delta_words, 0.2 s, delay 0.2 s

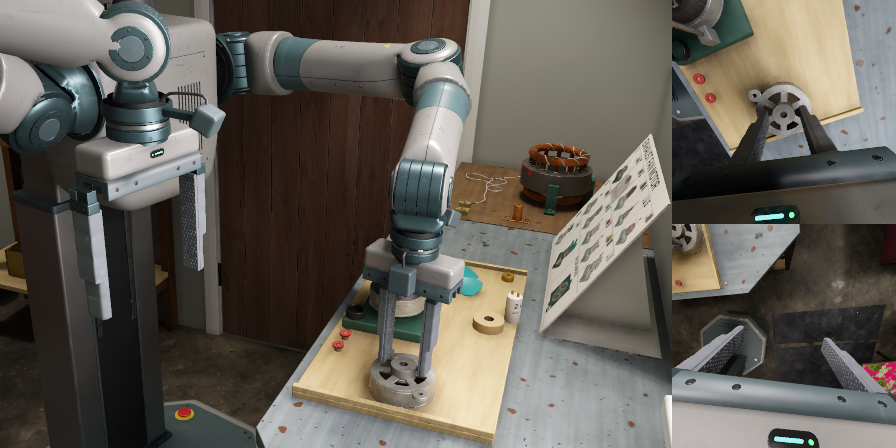R -192 372 702, 0 100 0, -54 0 -84, 128. L 120 569 863, -1 100 0, 86 0 -51, 50. Base. Camera 635, 1 39 92, 100 -4 0

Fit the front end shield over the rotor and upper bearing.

R right 0 L down 8 B500500500
